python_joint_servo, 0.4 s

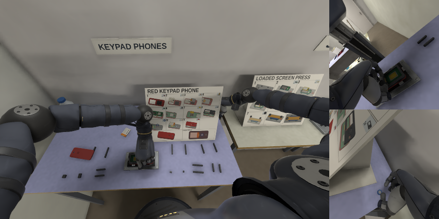R joints 53 80 -80 86 117 -33 -41, 485 -458 25, -4 8 -100, 89 46 0, 9, tips 18 30 107, 18 65 108, 6 43 74, -10 40 66, -21 39 60. L joints 83 3 -114 84 119 -84 -125, 357 -4 26, 0 0 -100, 95 -32 0, 13, tips 17 -26 105, 18 -65 106, 6 -43 73, -10 -40 65, -22 -39 59. Torso joints 699. Base. Head -19 49. Camera 123 -25 609, 62 -21 -75, -32 -95 0
right.servo_j([0.930, 1.404, -1.405, 1.508, 2.045, -0.573, -0.722])
right.gripper.move(0.009)
right.move_thumb(0.018, 0.030, 0.107)
right.move_index(0.018, 0.065, 0.108)
right.move_middle(0.006, 0.043, 0.074)
right.move_ring(-0.010, 0.040, 0.066)
right.move_little(-0.021, 0.039, 0.060)
left.servo_j([1.455, 0.052, -1.998, 1.459, 2.072, -1.464, -2.179])
left.gripper.move(0.013)
left.move_thumb(0.017, -0.026, 0.105)
left.move_index(0.018, -0.065, 0.106)
left.move_middle(0.006, -0.043, 0.073)
left.move_ring(-0.010, -0.040, 0.065)
left.move_little(-0.022, -0.039, 0.059)
torso.move(0.699)
base.move(0.000, 0.000, 0.000)
head.move(-0.330, 0.851)

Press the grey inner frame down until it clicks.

right.servo_j([0.931, 1.399, -1.404, 1.501, 2.045, -0.578, -0.722])
right.gripper.move(0.010)
left.servo_j([1.425, 0.043, -2.009, 1.427, 2.053, -1.456, -2.197])
left.gripper.move(0.016)
left.move_thumb(0.017, -0.026, 0.106)
left.move_index(0.017, -0.070, 0.109)
left.move_middle(0.006, -0.044, 0.073)
left.move_little(-0.022, -0.039, 0.060)
head.move(-0.328, 0.850)
